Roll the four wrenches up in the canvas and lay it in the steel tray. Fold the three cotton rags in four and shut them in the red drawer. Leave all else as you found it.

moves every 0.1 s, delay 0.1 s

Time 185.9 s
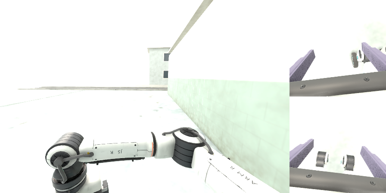C510 R456608308500600500591500542128e530546322 L385600263500600500591500542128e378514193 E475510

B550499478
B554499476
L500500501 B558499474
B562499473
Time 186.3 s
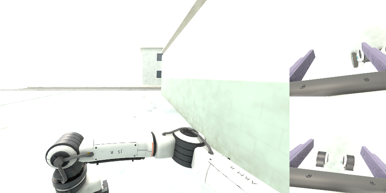C510 R456608308500600500591500542128e530546323 L385600263500600500591500542128e377514195 E475510

B565498471
B567498470
B569498469
B571498469
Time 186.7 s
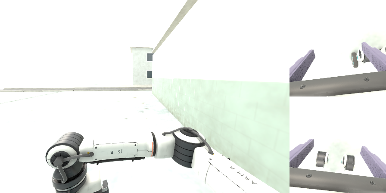C510 R456608308500600500591500542128e530546323 L385600263500600500591500542128e377514195 E475510

B572498469
B573498468
R501500500 B572498468
B571498469
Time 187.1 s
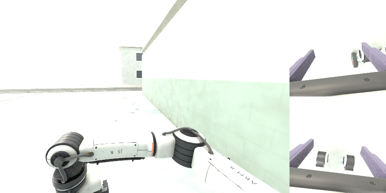C510 R456608308500600500591500542128e530546320 L385600263500600500591500542128e379514190 E475510

B569498470
B567498470
B565498471
B562498473
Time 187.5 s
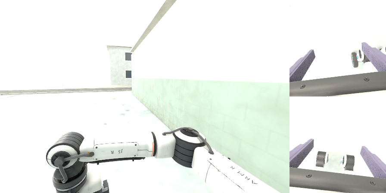C510 R456608308500600500591500542128e530546323 L385600263500600500591500542128e377514195 E475510

B558499475
B554499476
B549499478
R500500500 B544499480
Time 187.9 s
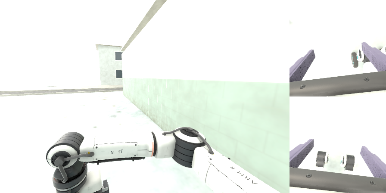C510 R456608308500600500591500542128e530546322 L385600263500600500591500542128e378514193 E475510

B539499483
L500500499 B534500486
B528500488
B521500490
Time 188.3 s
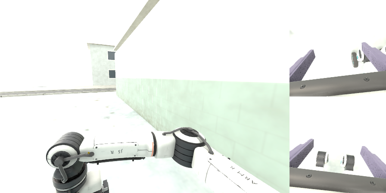C510 R456608308500600500591500542128e530546321 L385600262500600500591500542128e378514192 E475510

B514500493
B508500497
hold
B503500500
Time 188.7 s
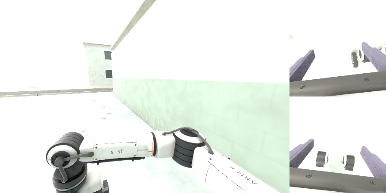C510 R456608308500600500591500542128e530546320 L385600262500600500591500542128e379514190 E475510

B505500500
R499500500 B509500500
B513500500
B517500500
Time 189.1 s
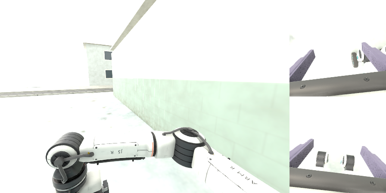C510 R456608308500600500591500543128e529546321 L384600263500600500591500542128e379514191 E475510

B520500500
B522500500
B525500500
B529500500
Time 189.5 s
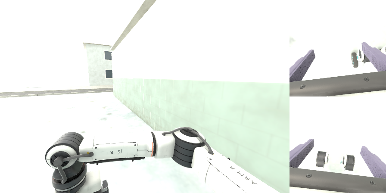C510 R456608308500600500591500542128e529546322 L385600263500600500591500542128e378514191 E475510

B532500500
B535500500
B538500500
B541500500
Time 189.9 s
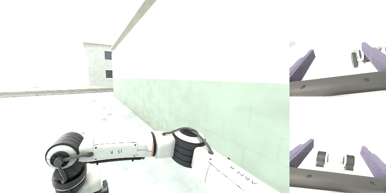C510 R456608308500600500591500542128e529546322 L384600263500600500591500542128e378514192 E475510

B543500500
B546500500
B549500500
B551500500
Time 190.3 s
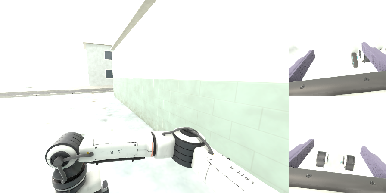C510 R456608308500600500591500542128e529546323 L384600263500600500591500542128e378514193 E475510

B553500500
B556500500
B558500500
B560500500
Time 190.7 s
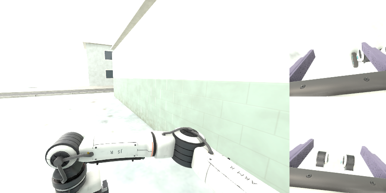C510 R456608308500600500591500542128e528546323 L385600263500600500591500542128e378514193 E475510

B563500500
B565500500
B566500500
B567499500
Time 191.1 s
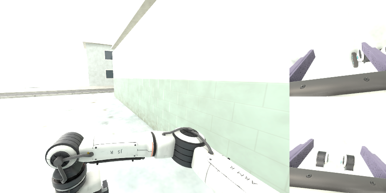C510 R456608308500600500591500542128e528546323 L385600262500600500591500542128e378514193 E475510

B569499500
B570500499
B571500499
B573500500
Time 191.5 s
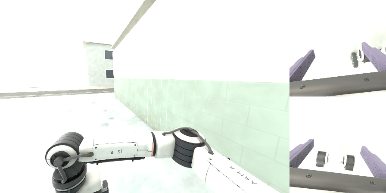C510 R456608308500600500591500542128e528546324 L385600262500600500591500542128e377514194 E475510

B574500501
B574500500
B575500500
B575500500
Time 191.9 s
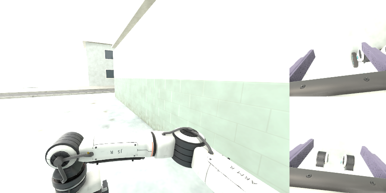C510 R456608308500600500591500542128e528546324 L385600263500600500591500542128e377514194 E475510

B576500500
B576500500
B576500500
B575500500
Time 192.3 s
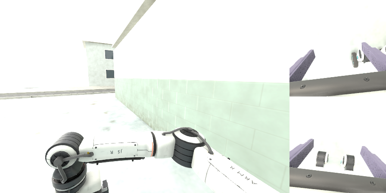C510 R456608308500600500591500542128e528546324 L385600262500600500591500542128e377514194 E475510

B575500500
B575500500
B575500500
B574500500
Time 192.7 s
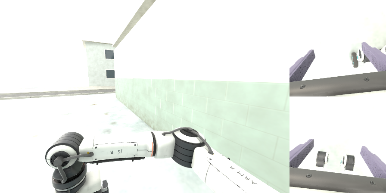C510 R456608308500600500591500542128e528546324 L385600262500600500591500542128e377514194 E475510

B573500500
B572500500
B571500500
B569500500
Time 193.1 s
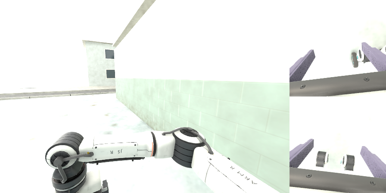C510 R456608308500600500591500542128e528546324 L385600262500600500591500542128e377514193 E475510

B568500500
R500500500 B566500500
B565500500
B563500500
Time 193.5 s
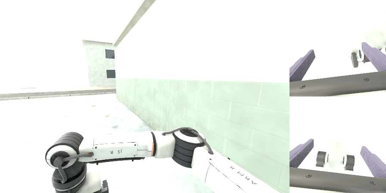C510 R456608308500600500591500542128e528546323 L385600262500600500591500542128e378514193 E475510

B561500500
B559500500
B557500500
B555500500
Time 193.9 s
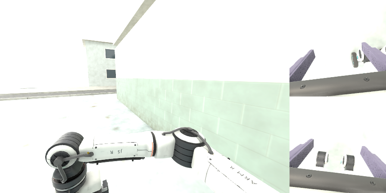C510 R456608308500600500591500542128e529546323 L385600262500600500591500542128e378514193 E475510

B552500500
B549500500
B547500500
B545500500
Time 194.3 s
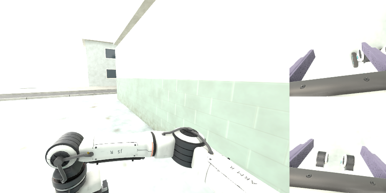C510 R456608308500600500591500542128e530546320 L385600262500600500591500542128e379514190 E475510

B542500500
B539500500
B535500500
B532500500
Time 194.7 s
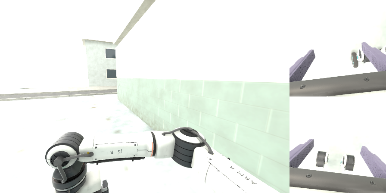C510 R456608308500600500591500542128e530546320 L385600262500600500591500542128e379514190 E475510

B530500500
B527500500
B524500500
B520500500
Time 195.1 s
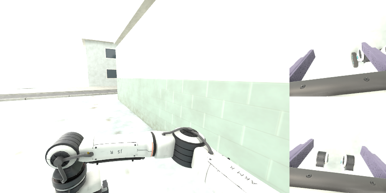C510 R456608308500600500591500542128e529546321 L385600262500600500591500542128e379514191 E475510

B517500500
B513500500
B510500500
B507500500
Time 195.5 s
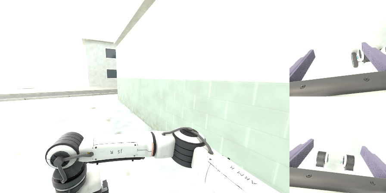C510 R456608308500600500591500542128e530546320 L385600262500600500591500542128e379514190 E475510

B504500500
B502500500
B503500500
B506500500
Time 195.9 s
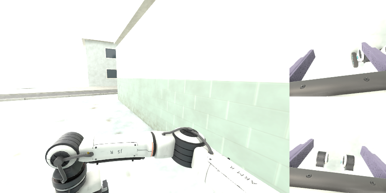C510 R456608308500600500591500542128e530546320 L385600263500600500591500542128e379514190 E475510

B510500500
B514500500
B517500499
B520500499
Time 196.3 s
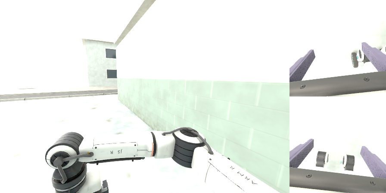C510 R456608308500600500591500542128e529546321 L385600263500600500591500542128e378514191 E475510

B523500500
B527500500
B530500500
B533500500
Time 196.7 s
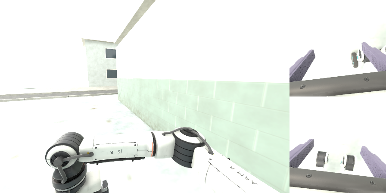C510 R456608308500600500591500542128e529546322 L385600263500600500591500542128e378514192 E475510

B536500500
B539500500
B541500500
B544500499
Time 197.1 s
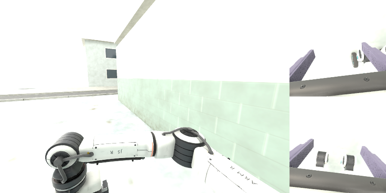C510 R456608308500600500591500542128e529546322 L385600262500600500591500542128e378514192 E475510

B547500499
B550500500
B552500500
B555500500
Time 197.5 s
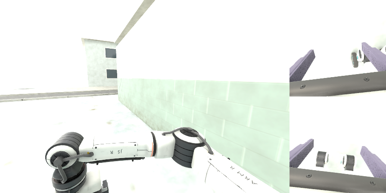C510 R456608308500600500591500542128e529546323 L385600263500600500591500542128e378514193 E475510

B557500499
B559500499
B561500500
B563500500
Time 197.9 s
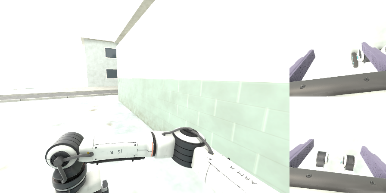C510 R456608308500600500591500542128e528546323 L385600263500600500591500542128e378514193 E475510

B565500499
B567500499
B569500500
B570500500
